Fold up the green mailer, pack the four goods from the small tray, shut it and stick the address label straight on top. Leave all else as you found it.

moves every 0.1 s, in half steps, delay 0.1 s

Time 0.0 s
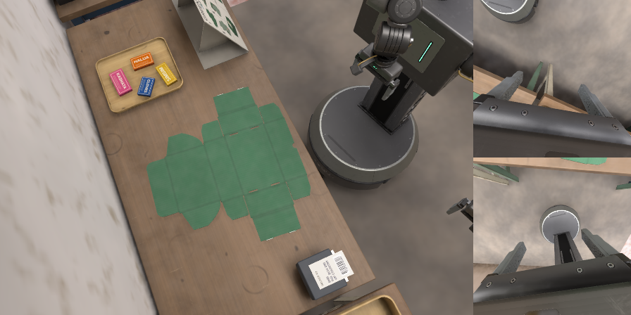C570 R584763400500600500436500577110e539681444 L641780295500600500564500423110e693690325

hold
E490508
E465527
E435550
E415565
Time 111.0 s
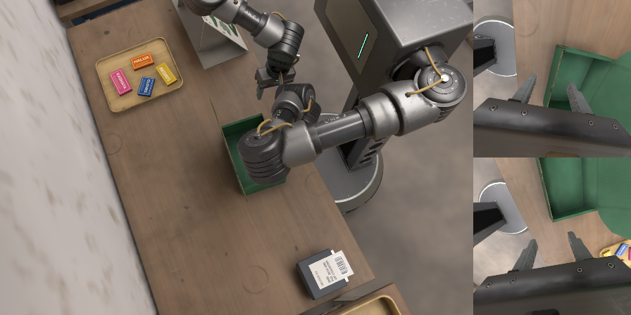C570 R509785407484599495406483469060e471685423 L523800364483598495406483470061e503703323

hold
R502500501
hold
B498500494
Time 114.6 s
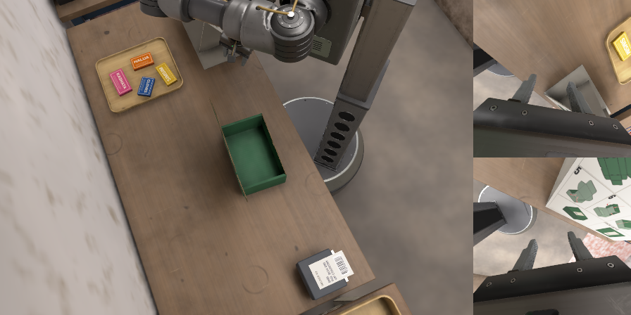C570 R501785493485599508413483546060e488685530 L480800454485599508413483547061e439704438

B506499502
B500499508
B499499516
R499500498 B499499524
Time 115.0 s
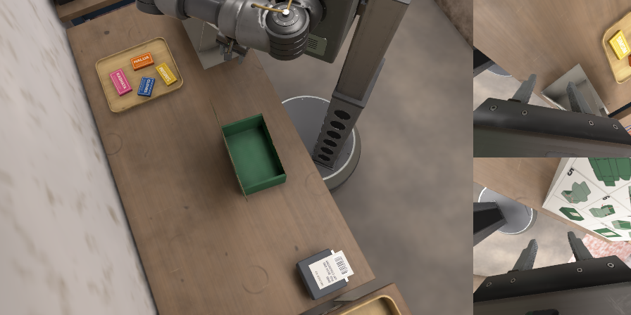C570 R500785493485598508413482546060e484685532 L478800454485598508413483546061e435704440

B500499532
B500499538
R499500498 B500499545
L501498497 B500499552
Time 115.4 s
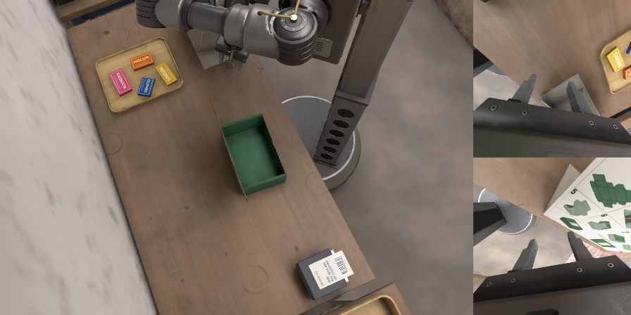C570 R495785487484598507409483537060e477686525 L477800445484599507409483538061e436704430

B500499558
L501500497500498500500 B500499564
B500499569
B500499573
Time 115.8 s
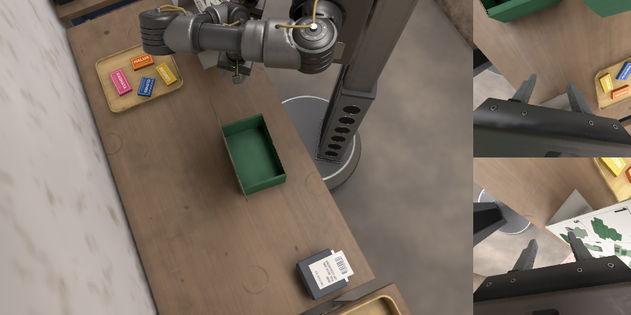C570 R489785474483598504404483520060e465686509 L479800430483598503404483520061e441703408

B500499577
R502498498 B500499580
B500499583
B500499584
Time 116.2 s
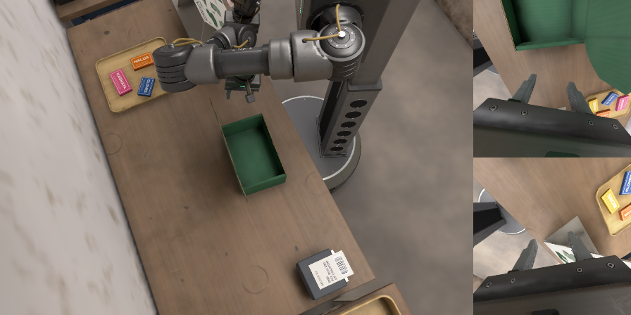C570 R484785456483598500402483498060e453686486 L485800411483599499402483497061e452704382

L500500498 B501499584
B501499586
B500499586
B500499583
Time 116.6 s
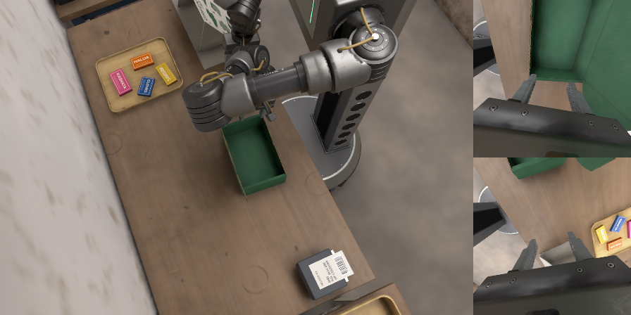C570 R484785436483598496405483473060e447685457 L496800392483599495405483473061e472704356

B501499581
B501499578
B501499575
B501499571
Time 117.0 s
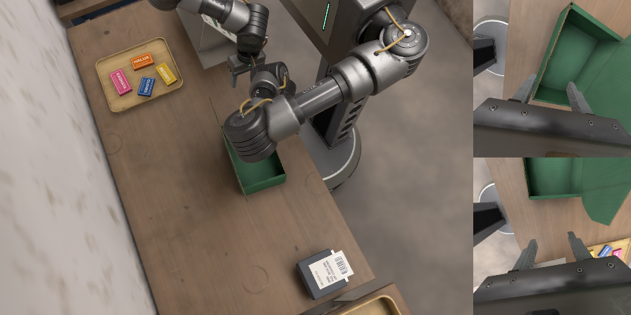C570 R489785417485598492414483452060e448685429 L511800378485599492414483451061e496704337

B500499566
B500499560
B501499553
L497498503 B501499547
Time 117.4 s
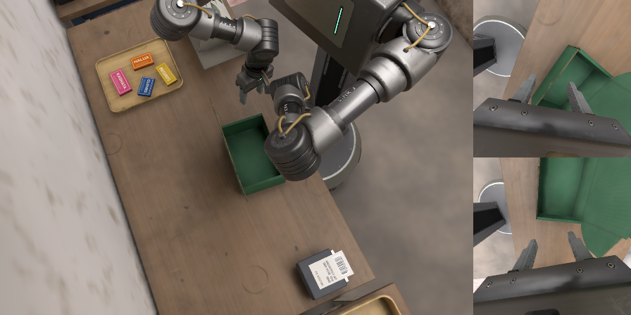C570 R496785404486598489425482436060e453685406 L525800369487598489425483436061e519704326

B501499540
B501499533
R499500501 B501499526
B500499518
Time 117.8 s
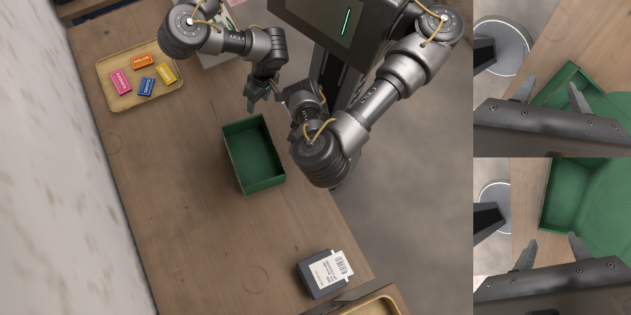C570 R501785396488598487433483428060e459685393 L533800366488599487433483428061e533703321

R498500504 L499500501500502500500 B500499509
hold
hold
hold
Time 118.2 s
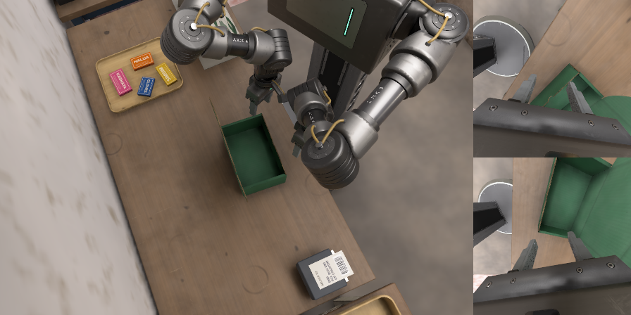C570 R502785395488598487434482427060e461685390 L535800365488598487434483427061e538703320

hold
R502500499
hold
hold
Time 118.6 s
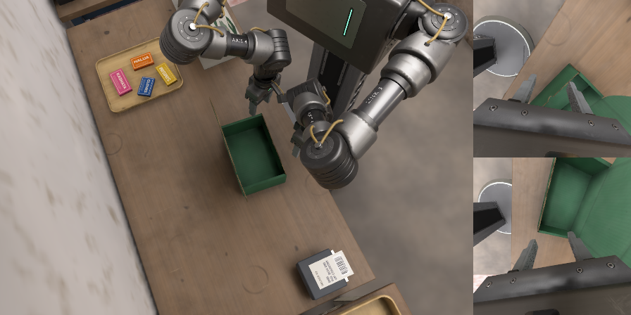C570 R501785395488598487434482427060e460686390 L535800365488599487434483427061e538703320

hold
R476520531502488493516 L480498462504514499500 B500500500
R455540562502476487500 L462496422510530499500
R441554579504470483500 L449494394511538501500
R440554578504470483500 L448494397513538502500e625476430
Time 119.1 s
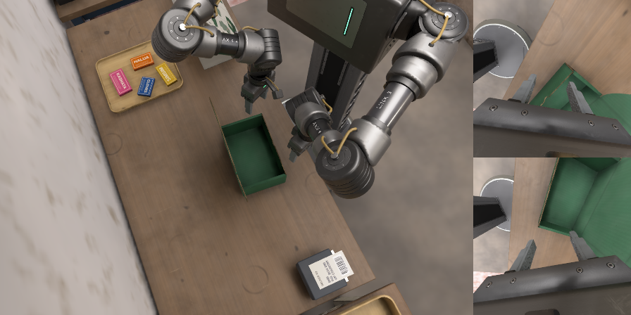C570 R499787399491599487438485423067e451691395 L532800361488599489429484431061e549702311

R441552582504472483500 L450492398513538502500
R441550585504472483500 L450490401513538502500
R435548581504470483500 L450490401511540501500
R428542572504472486500e417530702 L456494406511536501500
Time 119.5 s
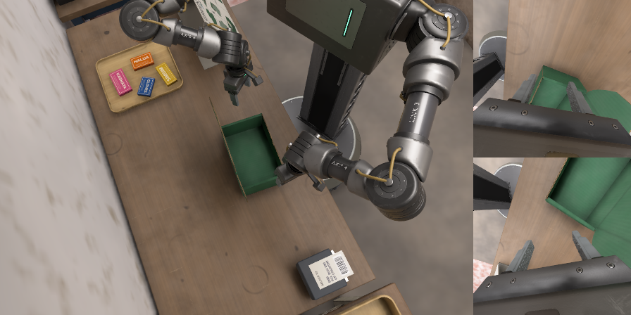C570 R486799417507599491456495410076e423708425 L521798337487599503412490454061e570698300

R416534559502486490500e443502680 L472496437507524502500
R406524547503504495500
R398514535503518500500
R392504524503524503500 L501498502
